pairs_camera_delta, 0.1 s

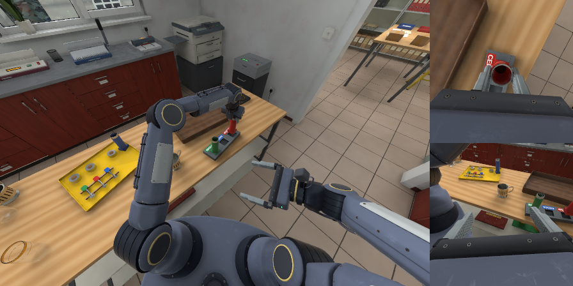R 118 119 475, -82 -11 56, 42 -77 47, 110. L 106 -132 811, 16 36 92, 87 39 -31, 38. Base. Camera 686, 0 -63 -78

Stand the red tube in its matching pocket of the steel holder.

R: position x=+0 y=+0 z=+0 rotation rx=+0.1 ry=+0.0 rz=+0.0 | L: position x=+1 y=+8 z=+7 grip=-10 | base forward=+0 left=+0 turn_left=+0.0
